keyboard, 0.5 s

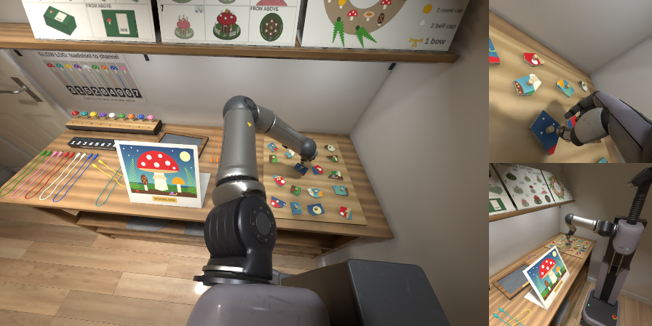R 284 608 481, 0 100 0, 73 0 68, 8, tips 12 24 105, 13 54 105, 5 36 62, -9 34 55. Base. Head -85 52. Camera 681, 0 79 61, 100 0 0

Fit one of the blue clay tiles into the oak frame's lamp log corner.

> f31 s4
